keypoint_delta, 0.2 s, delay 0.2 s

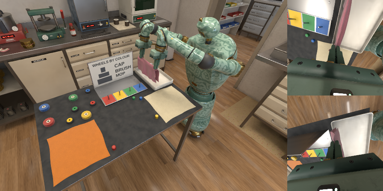R -6 530 996, -15 99 -9, 82 17 54, 2. L 93 528 844, -14 98 -10, 82 17 54, 3. Base. Camera 691, 1 68 73, 100 -2 0

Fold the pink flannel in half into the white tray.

R501504501502500502494499497 L500505501502500500495498495 B500500500
